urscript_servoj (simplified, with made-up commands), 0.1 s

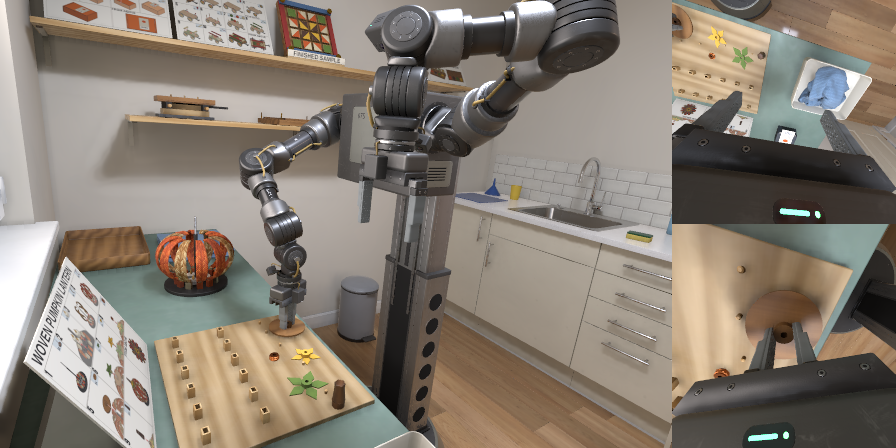R joints 68 -6 -123 80 -57 -17 63, 386 2 34, 0 0 -100, -91 -42 0, 25. L joints 137 57 -132 117 -79 21 142, 432 430 443, 0 0 -100, 0 100 0, 110. Torso joints 879. Base. Camera 844 890 598, -54 -80 -25, -84 54 7
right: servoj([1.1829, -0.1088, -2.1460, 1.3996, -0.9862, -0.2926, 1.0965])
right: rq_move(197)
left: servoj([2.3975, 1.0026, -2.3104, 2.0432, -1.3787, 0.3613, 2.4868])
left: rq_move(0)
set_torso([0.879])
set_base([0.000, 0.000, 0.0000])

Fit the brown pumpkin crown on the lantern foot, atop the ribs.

right: servoj([1.2517, -0.0869, -2.0925, 1.5170, -1.0616, -0.2909, 1.1752])
right: rq_move(255)
left: servoj([2.3979, 1.0029, -2.3103, 2.0443, -1.3787, 0.3610, 2.4877])
